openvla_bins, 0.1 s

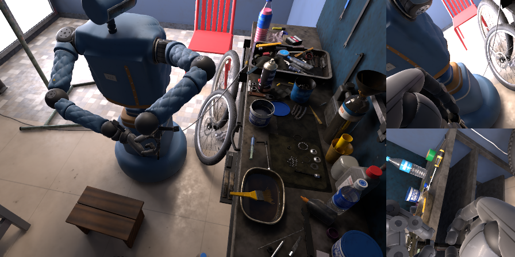R -134 60 987, 97 -20 12, 23 95 -23, 0, tips 17 36 108, 24 52 109, 6 45 63, -14 43 56. L -138 32 952, 0 65 76, 12 75 -65, 9, tips 16 -35 123, 25 -62 125, 6 -59 123, -13 -40 64. Camera 876, 0 -65 -76

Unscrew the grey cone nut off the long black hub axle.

128 128 128 128 128 128 0 128 128 128 128 128 128 128 128 128 128 128 128 128 128 128 128 100 96 0 129 127 128 128 128 128 128 128 128 128 128 128
